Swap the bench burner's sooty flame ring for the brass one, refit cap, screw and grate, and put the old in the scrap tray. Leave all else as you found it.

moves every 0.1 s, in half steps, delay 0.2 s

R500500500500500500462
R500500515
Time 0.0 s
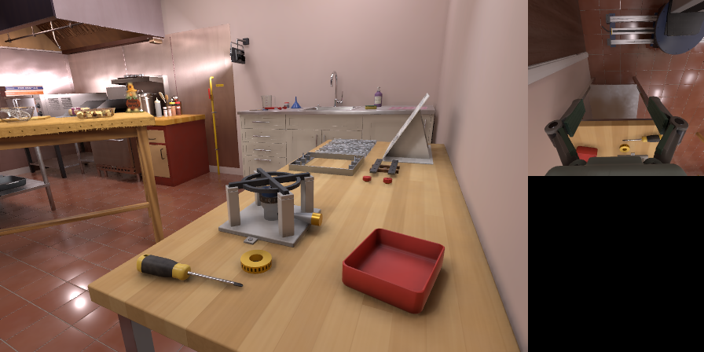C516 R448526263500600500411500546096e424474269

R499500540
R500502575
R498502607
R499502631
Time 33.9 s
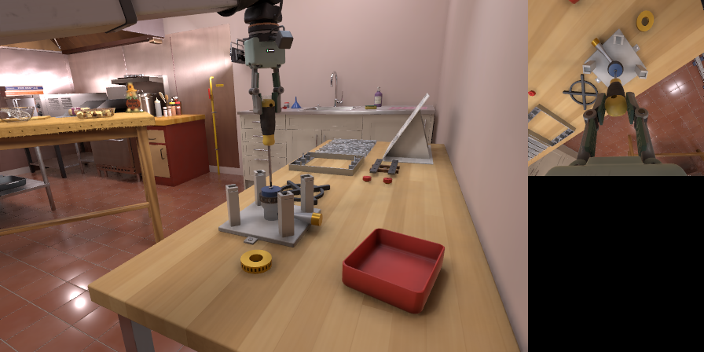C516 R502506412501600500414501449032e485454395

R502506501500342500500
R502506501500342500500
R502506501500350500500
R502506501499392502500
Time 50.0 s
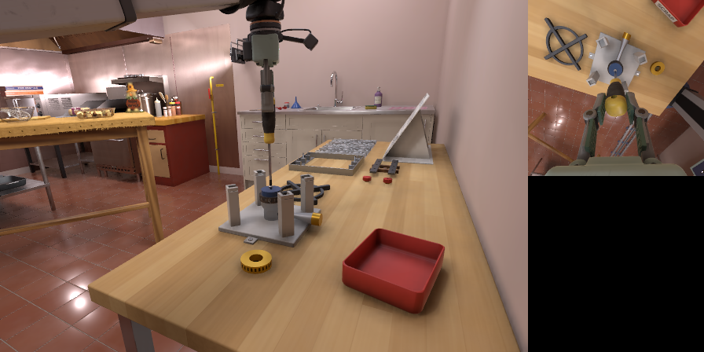C516 R503504412500600500491500400032e486453395

R435466448486508454500
R415502433481510441500
R403536424480512432500
R400550421479510429500
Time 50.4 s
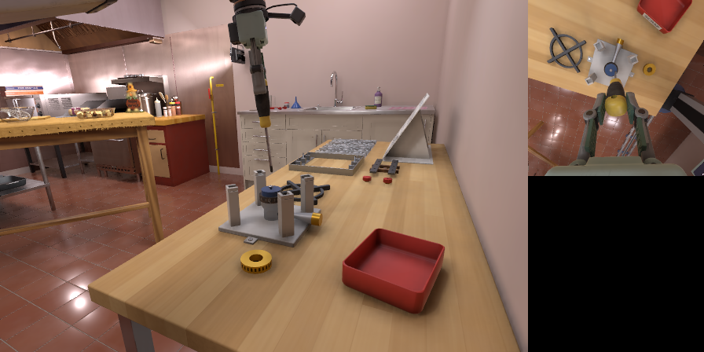C516 R497495408513599496489497401032e474445392

R398552420480510427500
R398552420482510426500
R397552420482510426500
R397552420483508424500
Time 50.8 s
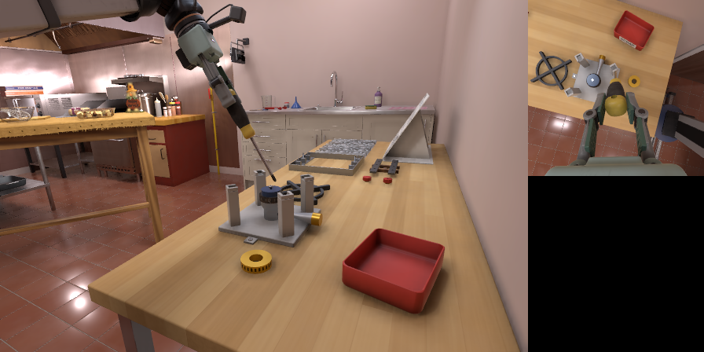C516 R481502396549586483480492402032e440459385

R397552420485508425500
R398554422485506425500
R402562426487504430500
R407576430488504435500
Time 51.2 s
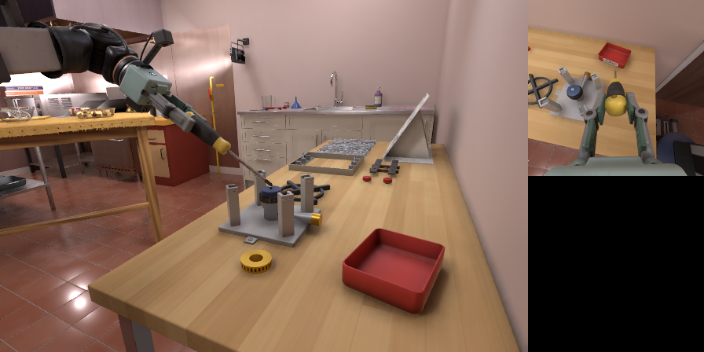C516 R464511383578556472471493404032e410482375

R421596440490502444500
R435616452493502454500
R457632468496500468500
R473644481497502481500
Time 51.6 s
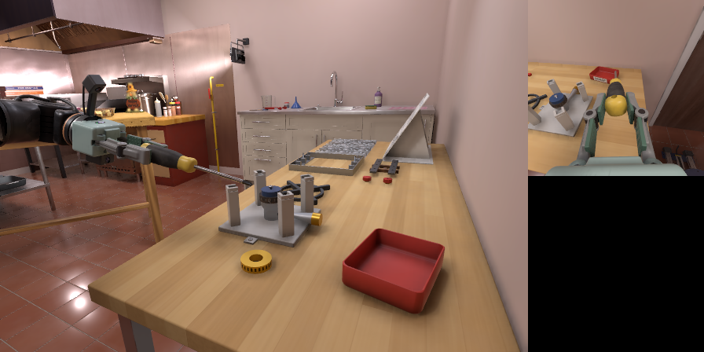C516 R449523371592520468467497405032e390508366

R487650490
R495652496
R499640497
R500622500
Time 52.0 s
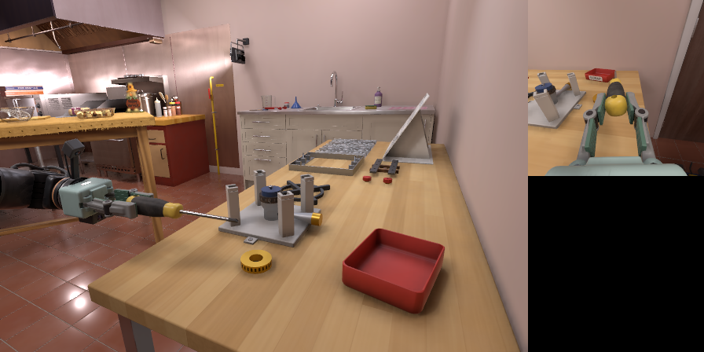C516 R443545367594505467467500406032e385533363

R500592500
R500564500
R499536497
hold
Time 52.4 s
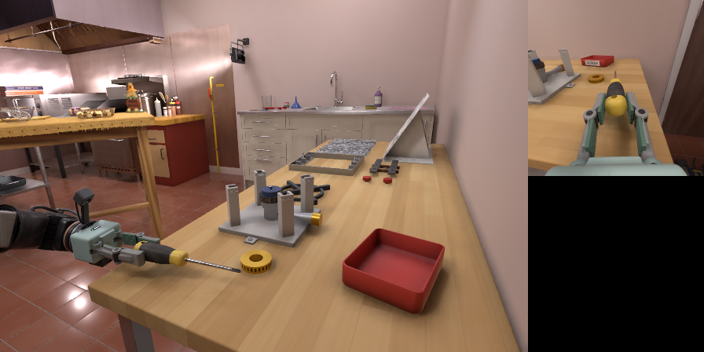C516 R443566367594505467467500406032e385551365

R500506500
hold
hold
R500500500
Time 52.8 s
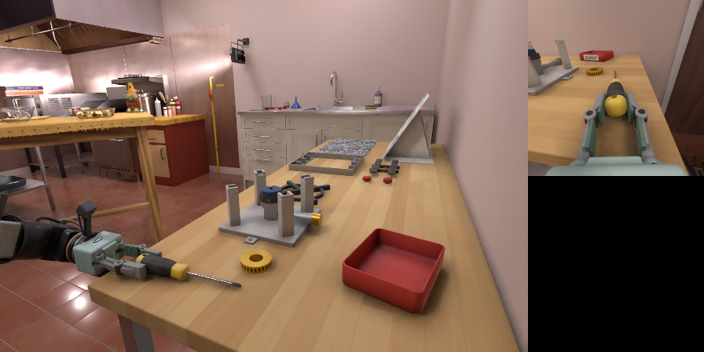C516 R443571366594506466466500406032e385555365

R500500500500498500516
hold
hold
hold
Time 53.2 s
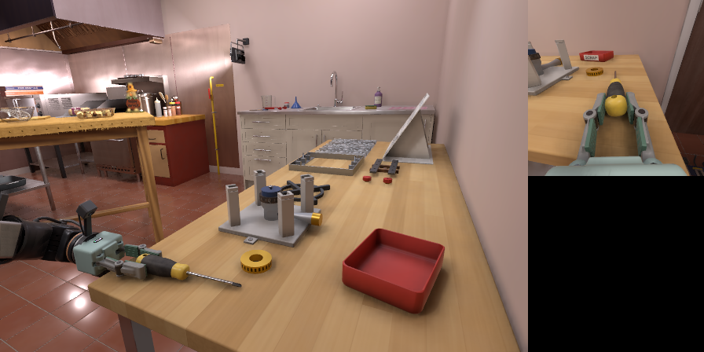C516 R443571367594505467467500406032e385555365

R500498500
R497484501
R495462502
R496430509507502503500
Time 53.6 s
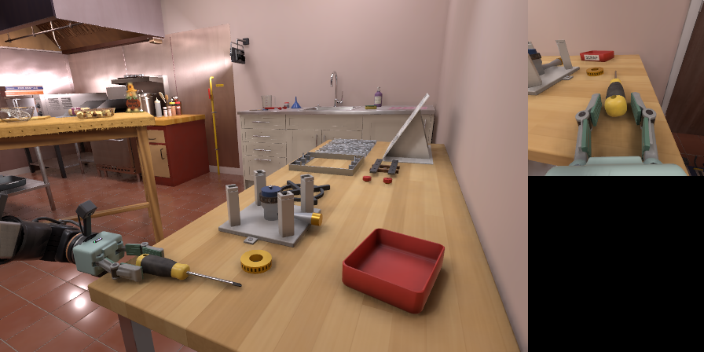C516 R443571367594505467467500406048e385555364

R503404519519502507500
R529400535541506516500
R556414548561510525500
R577434559576516531500
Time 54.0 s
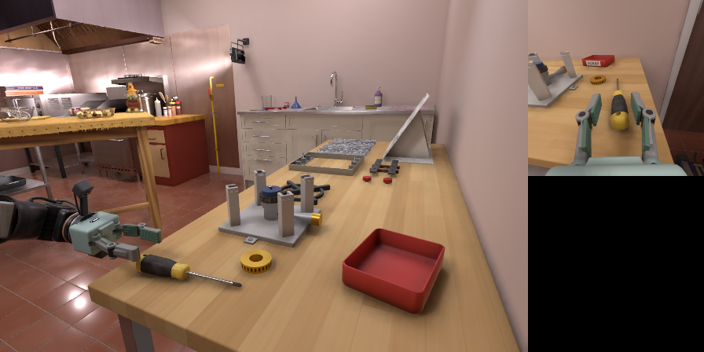C516 R443559369594510467466505406048e385546365

R588450566583520534500
R592458567585528534500
R592462567583534535500
R592462567579540538500
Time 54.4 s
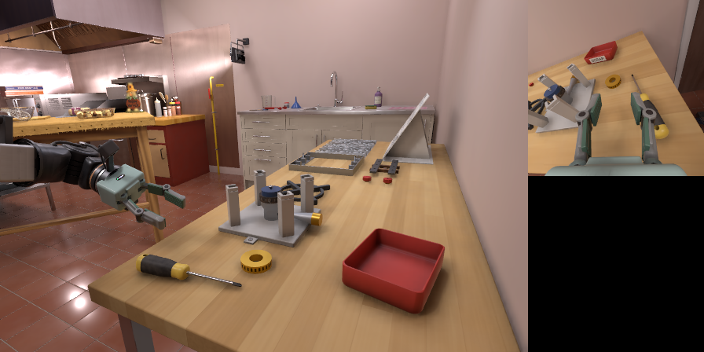C516 R455549378586540468454535419048e396523372

R592460567577544540500
R592460567572550542500
R591460569566554544500
R591460569561560546500
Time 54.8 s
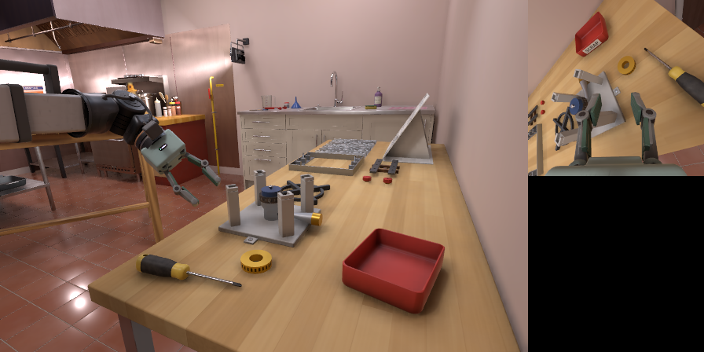C516 R470543389567570475429552453048e418503380

R591460569557562547500
R592462567550566548500
R590466566544568550500
R588492566537568552500
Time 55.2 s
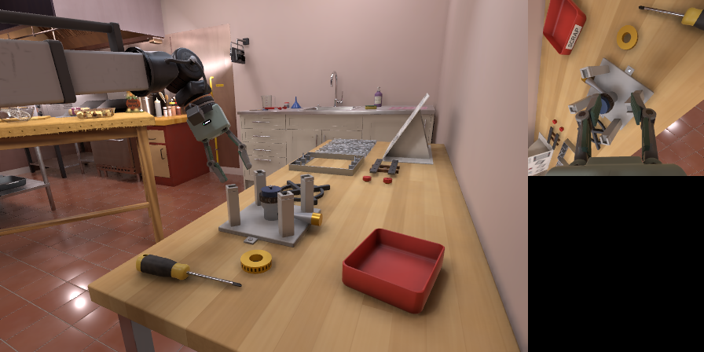C516 R485536400539591485408539498048e445487387

R581526561531564551500
R561562546521550539500
R538584528514532525500
R516580513
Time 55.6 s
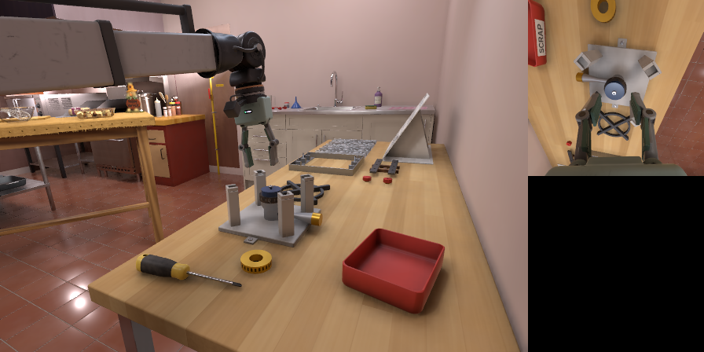C516 R499536410508600497408509539048e474480393

R507562505502506505500
R502536501
hold
R500506500
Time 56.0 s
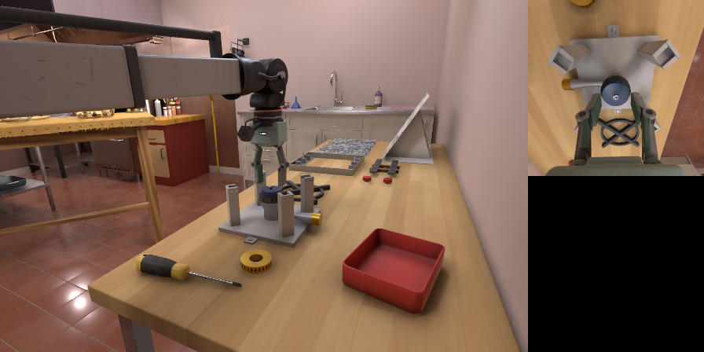C516 R502548413500600500412500548048e485491395

hold
hold
hold
R500500500500500500460
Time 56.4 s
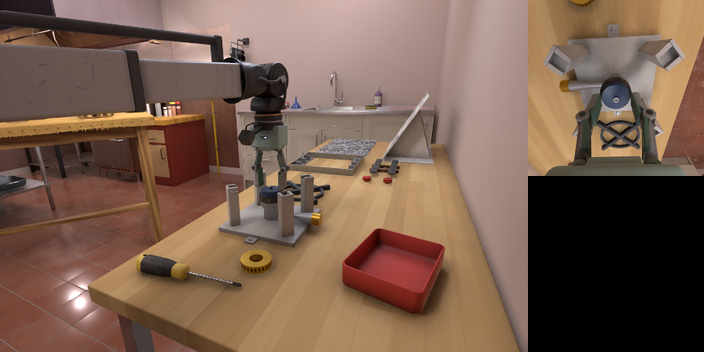C516 R502549413500600500412500548048e485492395

R500500500500500500460
R500500500500500500460
R500500500500500500460
R500500500500500500474
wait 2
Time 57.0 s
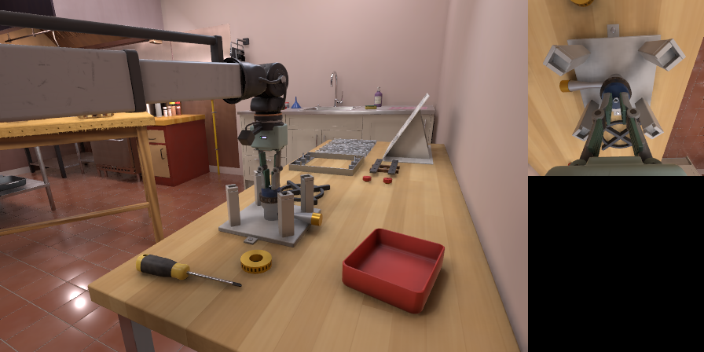C516 R502549413500600500412500548010e485493395

hold
R500498500
R500494500
R500490500
hold
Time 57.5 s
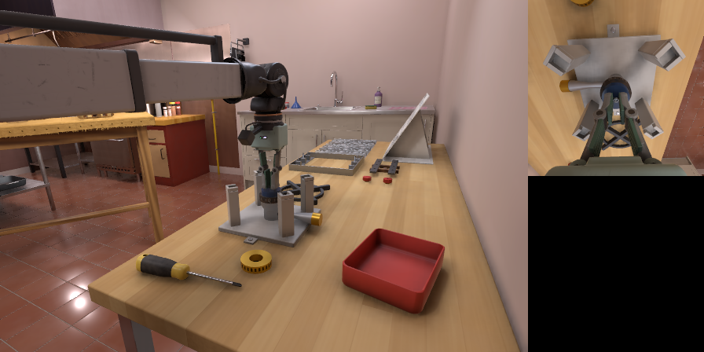C516 R502549413500600500412500548009e485492395

R500494500
R500496500
R500488500
R500470500
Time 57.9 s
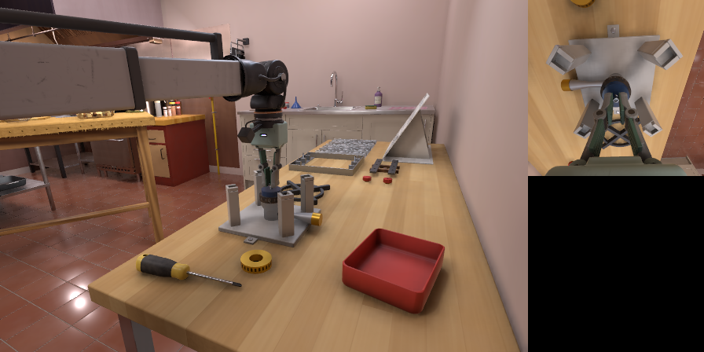C516 R502548413500600500412500548009e485491395

R514452503
R545438512
R582444520
R620466529
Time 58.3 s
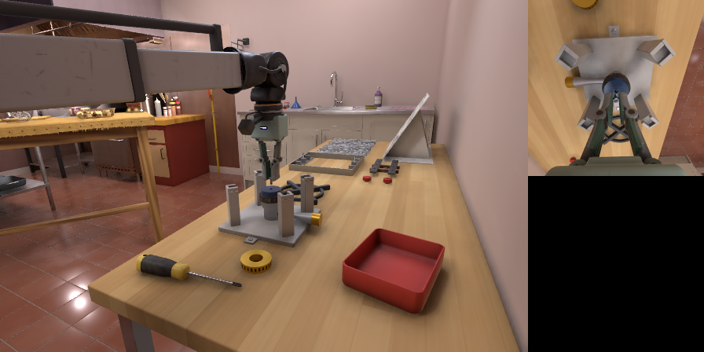C516 R503543413500600500412500548009e486488395

R644488532500498500500
R656506535
R656522535
R648546534
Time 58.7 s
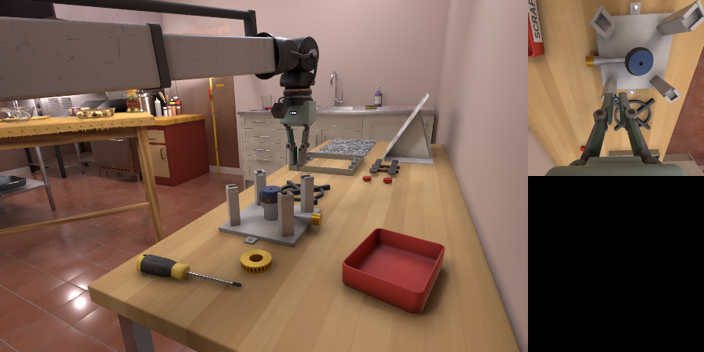C516 R522537417499600500412500548009e501482399

R630576531
R601608523
R567624516
R536620508
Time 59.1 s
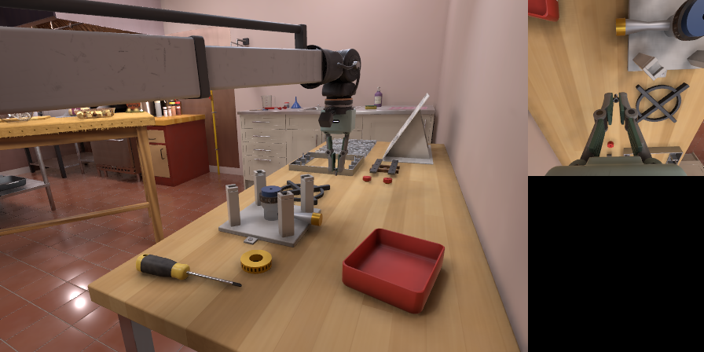C516 R546546423499600500412500547009e525487406

R516600502
R506572500
R503544499
R500524500
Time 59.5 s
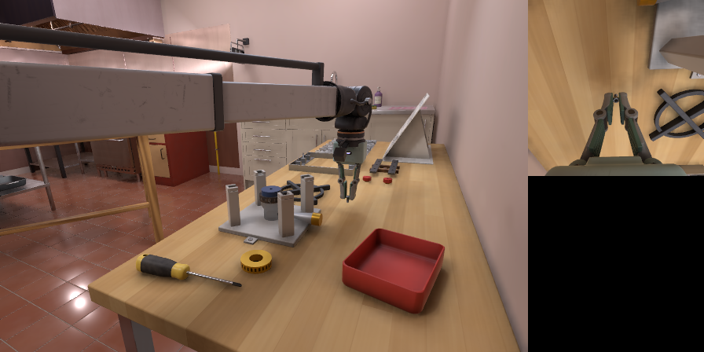C516 R552564424500600500412500547009e533504408

hold
hold
hold
hold
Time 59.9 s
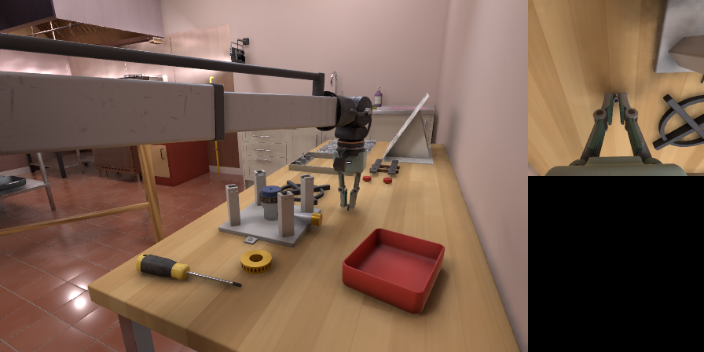C516 R552568424500600500412500547009e533510408

R500500500500500500510
R500500500500500500506
hold
hold
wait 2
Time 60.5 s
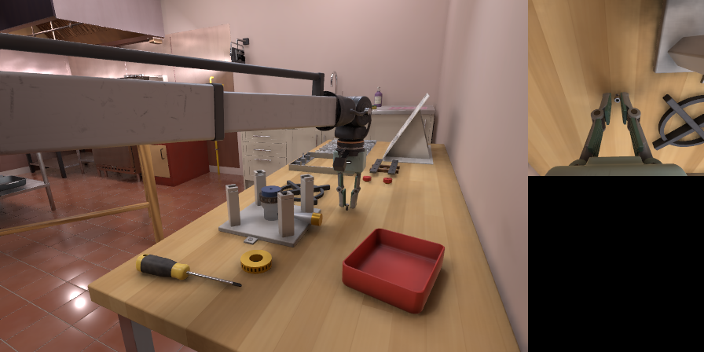C516 R552568424500600500412500547016e533510408

R500500500
R500484500
R500466500
R500464500
hold
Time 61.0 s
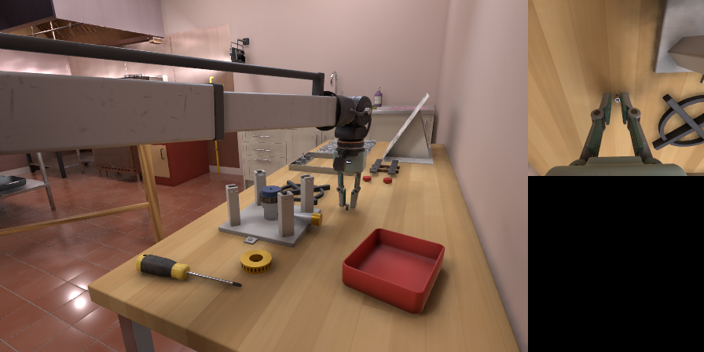C516 R552568424500600500412500547016e533509408

hold
hold
hold
hold
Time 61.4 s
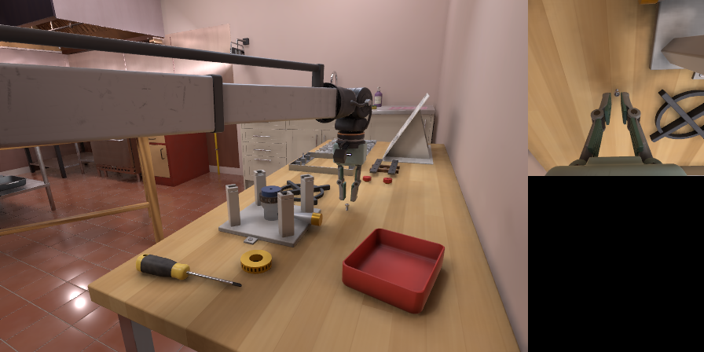C516 R552564424500600500412500547016e533505408

hold
R500482500500500500540
R496460499500500500540
R484428496500500500540
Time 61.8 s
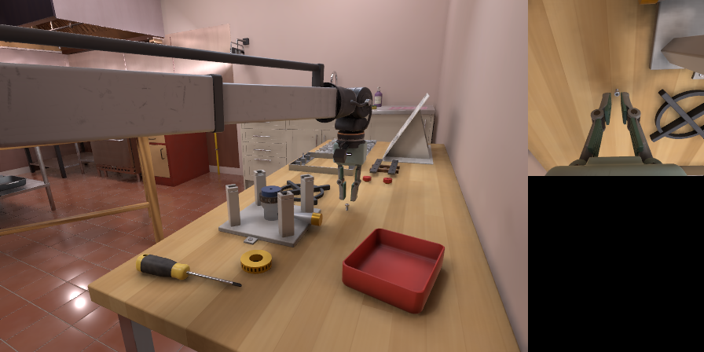C516 R552563424500600500412500547016e533505408

R469406492500500500540
R439400486500500500520
R411408479
R384432473
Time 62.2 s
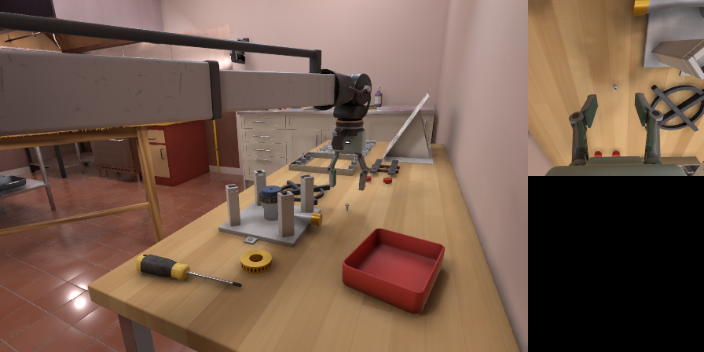C516 R550554424500600500412500547065e531497408

R367456470
R357478468
R356492466
R356504466
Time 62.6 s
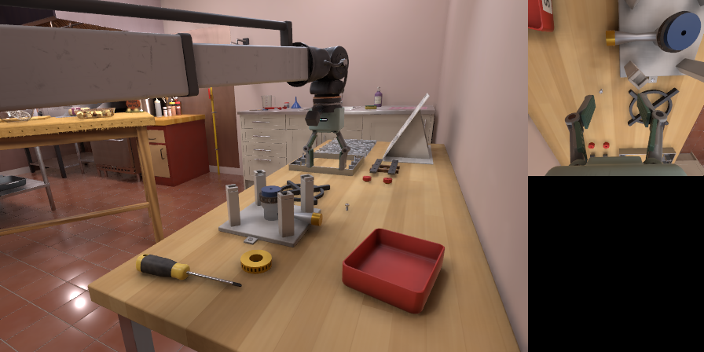C516 R534541420500600500412500547068e515485403

R365518467
R399542477
R437562485
R473564493
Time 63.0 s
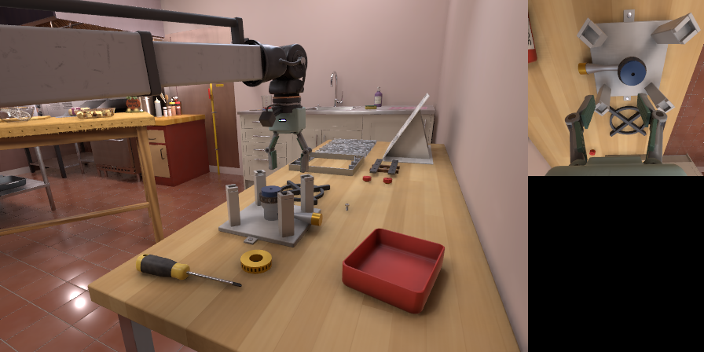C516 R510541415500600500412500547068e493485397

R488552497
R496530500
hold
hold
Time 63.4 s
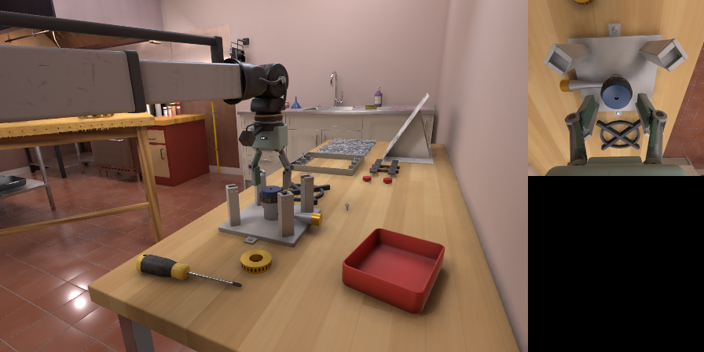C516 R503551413500600500412500547068e485494395

hold
hold
R502500501500500500460
R500500500500500500460
R500500500500500500460
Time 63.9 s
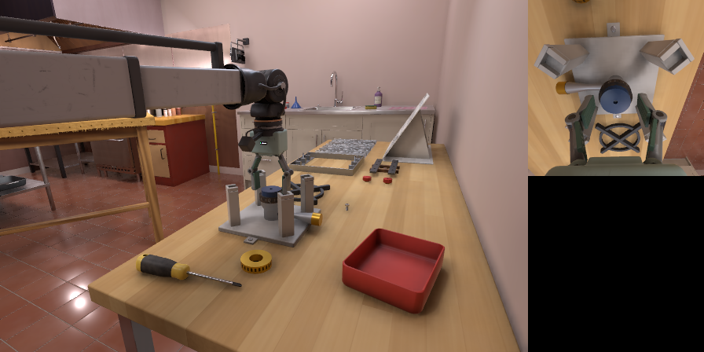C516 R502552413500600500412500547068e485495395

R500500500500500500460
R500500500500500500490
R500500500500500500490
R500492500500500500490
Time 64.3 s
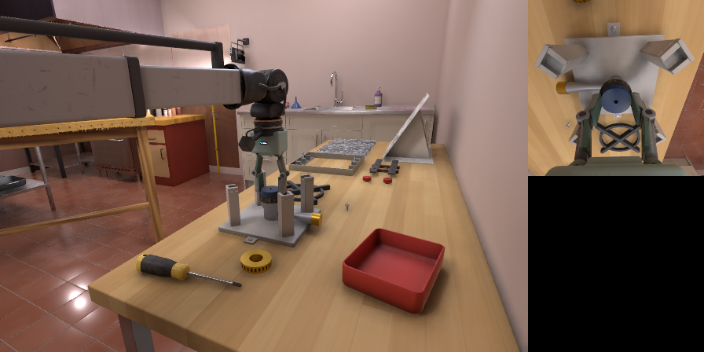C516 R502552413500600500412500547047e485495395

R500478500
R513456499
R538434496
R575432491
R614446485
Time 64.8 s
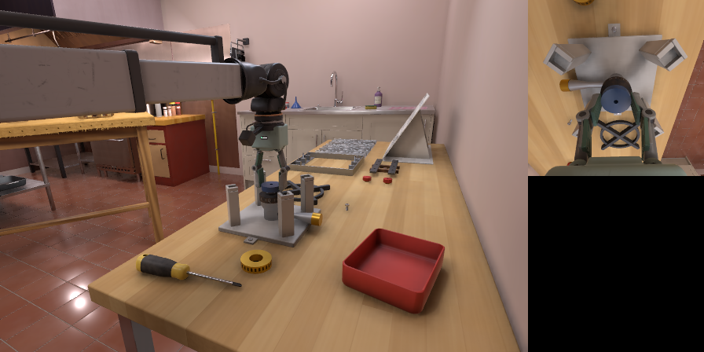C516 R503548413500600500412500547047e485493395

R641466481
R656480481
R656502481
R650532481
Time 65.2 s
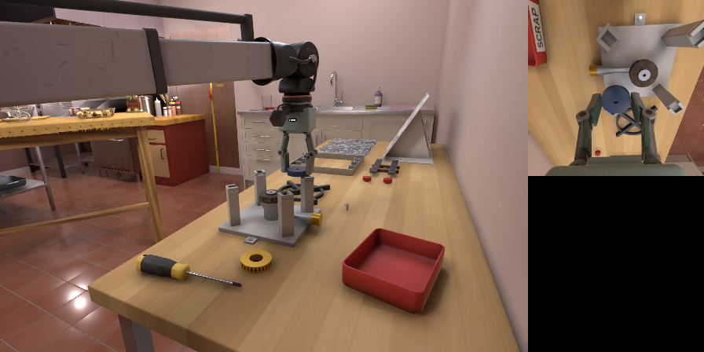C516 R521540410500600500412500547047e500485394

R625572484
R591610487
R555630492
R527630496
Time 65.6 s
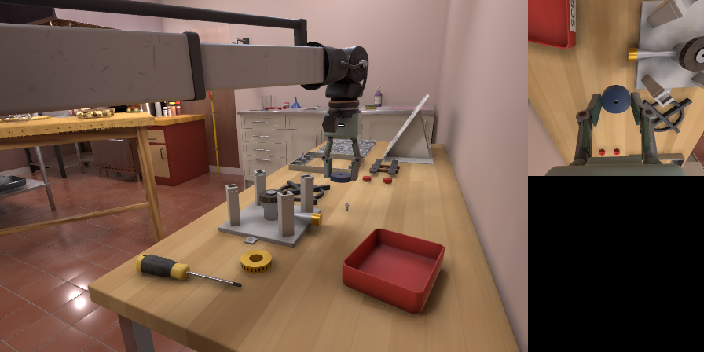C516 R545546408500600500412500547047e523488392

R509608499
R502580501
R500548500
R500524500
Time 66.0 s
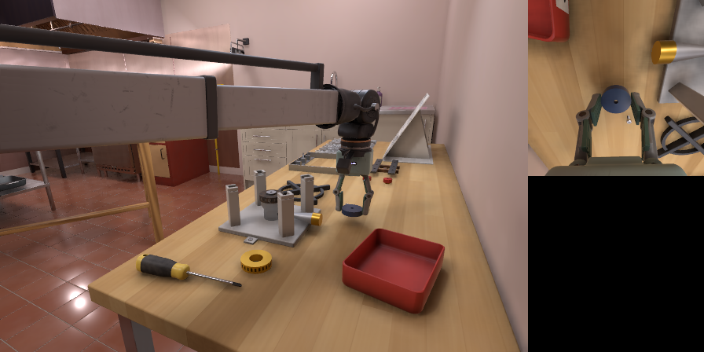C516 R550566407500600500412500547047e530506392

R500508500
hold
hold
hold
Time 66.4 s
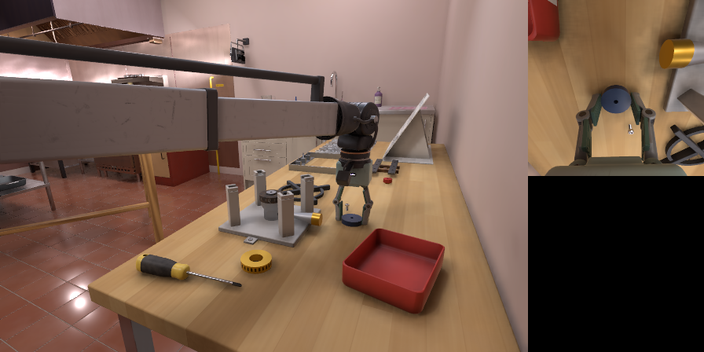C516 R550571407500600500412500547047e530512392

R500500500500500500529
hold
hold
hold
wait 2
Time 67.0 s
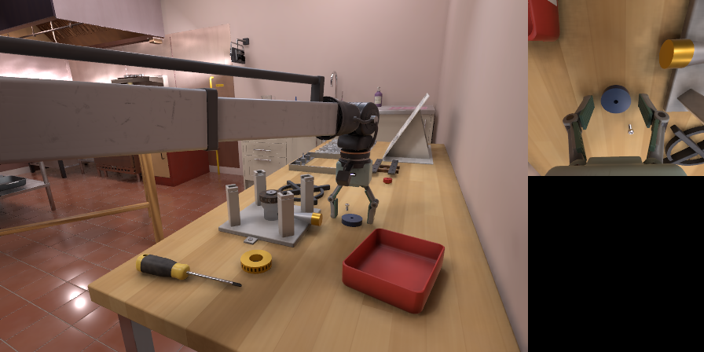C516 R550571407500600500412500547077e530512392

R500490500
R500470500
R498438499
R494404500
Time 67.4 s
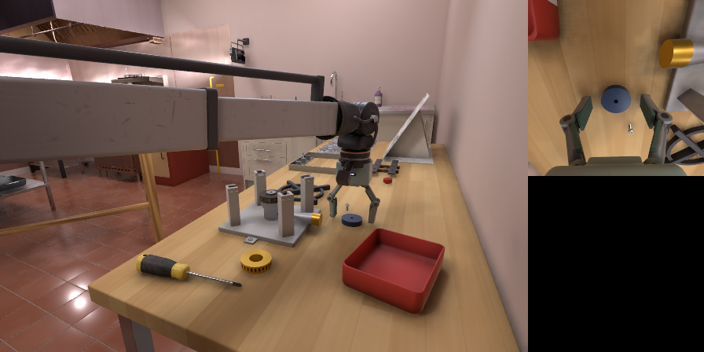C516 R550570407500600500412500547077e530512392

R478378502
R452368507
R420380511
R386406515
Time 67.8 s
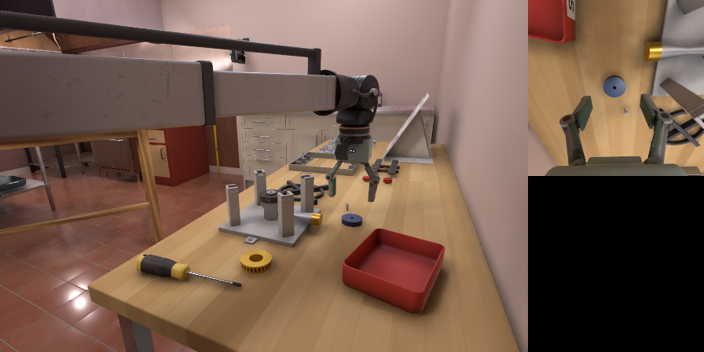C516 R548555407500600500412500547077e529500392

R362440516
R346468518
R344496519
R348524519
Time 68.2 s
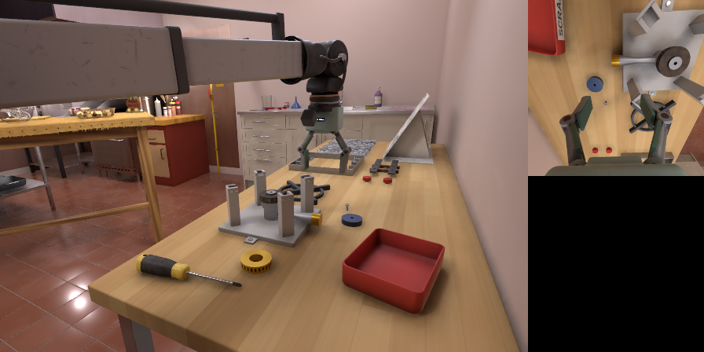C516 R530540410500600500412500547076e514485393

R374554514
R414580511
R455586505
R481574503
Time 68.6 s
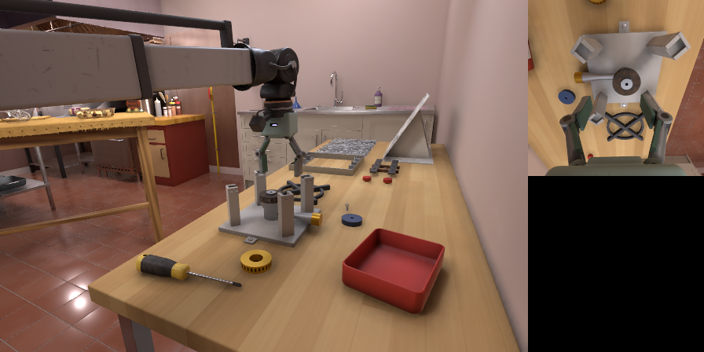C516 R506544412501600500412501547077e491487394

R493550501
hold
R500510500
hold
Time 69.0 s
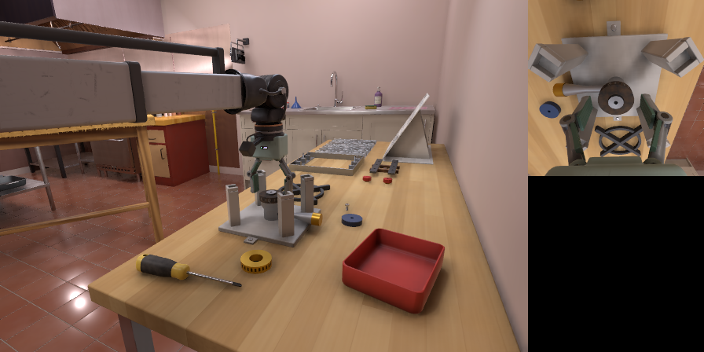C516 R502556413500600500412500547077e485497395

hold
hold
R500500500500500500460
R500500500500500500460
R500500500500500500460
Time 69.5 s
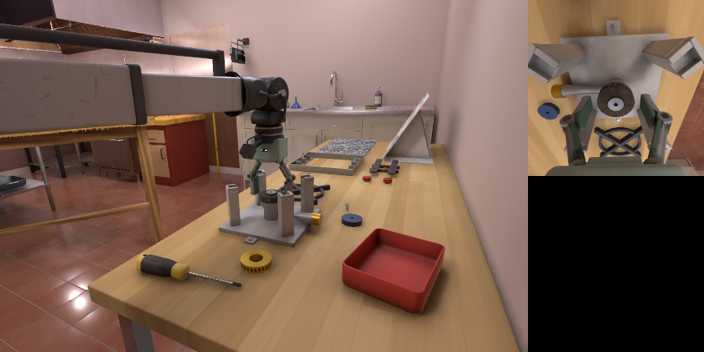C516 R503556413500600500412500547077e485499395

R500500500500500500460
R500500500500500500490
R500500500500500500490
R500494500500500500490
R500486500
R500470500
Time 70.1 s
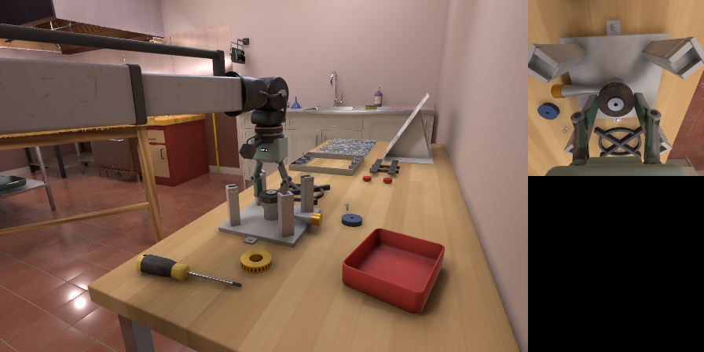C516 R502556413500600500412500547057e485499395

R500454500
R508434490500496500500
R521414474500490500500
R544418449500480500500
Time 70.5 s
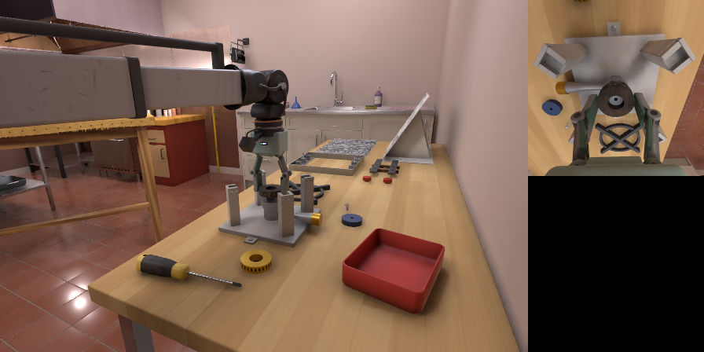C516 R503551413500600500412500547057e485495395

R568442422500468500500
R588474400500460500500
R597496388500456500500
R600506385500454500500
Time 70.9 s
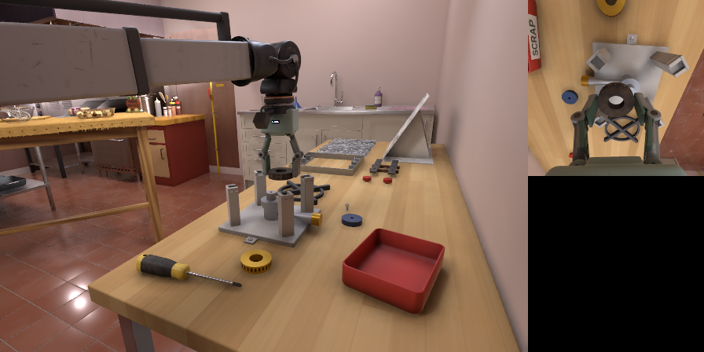C516 R510540404500600500407500536057e490485389

R601510383500452500500
R601512383500452500500
R601512383498452499500
R601512383499454497500
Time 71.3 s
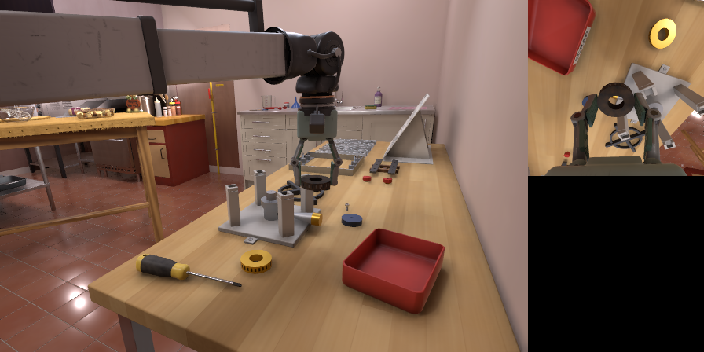C516 R526541385499600501401499510057e505485372

R600516385499454497500
R593530393500456500500
R577554410500462500500
R557570434500472500500
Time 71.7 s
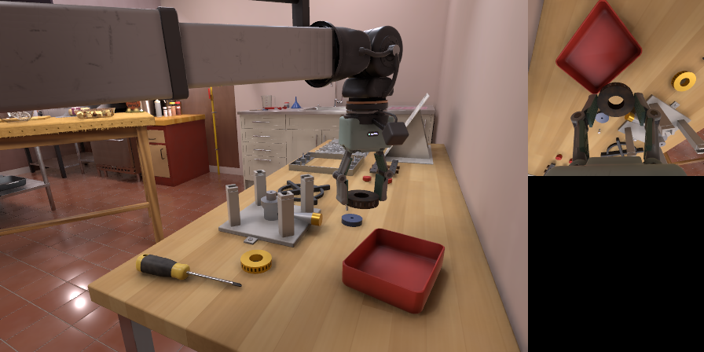C516 R543543366500600500401500484057e519487356

R533570461
R516552481
R506530491
hold
